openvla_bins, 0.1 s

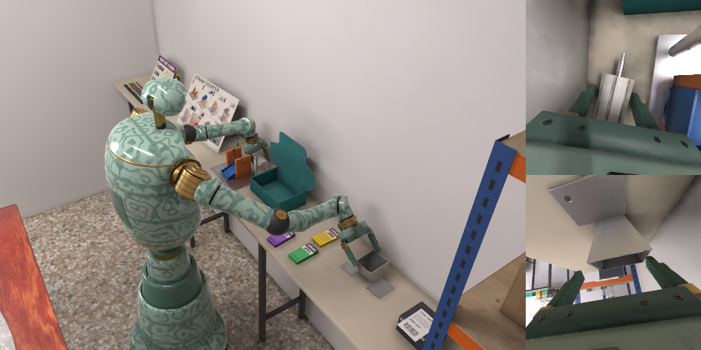R 381 299 1713, 45 89 -12, 81 -34 48, 110. L -6 -65 2330, 35 83 44, -87 45 -17, 61. Base. Camera 1344, 0 -81 -59

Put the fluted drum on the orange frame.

128 128 128 128 128 128 255 128 128 128 128 128 129 87 128 128 128
